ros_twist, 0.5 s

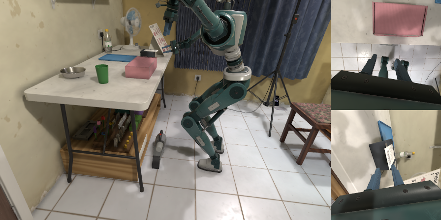R 518 -273 823, 93 20 -30, 30 7 95, 30. L 344 200 1018, 21 0 -98, 0 -100 0, 50. Base. Camera -39 1388 1153, 26 -84 -47, -95 -32 4

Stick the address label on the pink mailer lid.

right_twist: {linear: {x: 0.046, y: 0.004, z: -0.003}, angular: {x: 0.00, y: 0.00, z: 0.00}}
right_gripper: {position: 0.030}
left_twist: {linear: {x: 0.000, y: 0.000, z: 0.000}, angular: {x: 0.00, y: 0.00, z: 0.00}}
left_gripper: {position: 0.050}
cmd_vel: {linear: {x: 0.000, y: 0.000}, angular: {z: 0.000}}
